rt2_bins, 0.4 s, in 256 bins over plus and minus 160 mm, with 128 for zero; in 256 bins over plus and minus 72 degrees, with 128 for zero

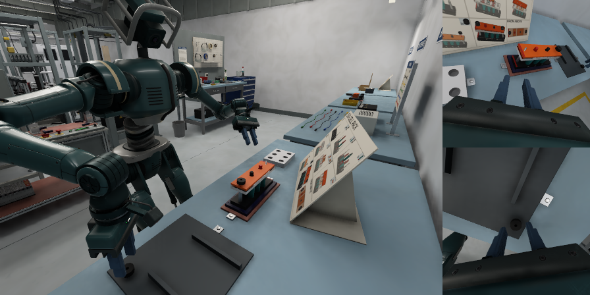R 394 -466 42, 0 0 -100, 47 -88 0, 40. L 460 126 123, 55 -59 -59, -61 -77 19, 28. Base. Camera 714 -645 428, -42 82 -38, 89 46 1

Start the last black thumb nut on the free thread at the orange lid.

0 128 129 121 128 128 128 173 128 128 128 128 128 128 191 128 128 128
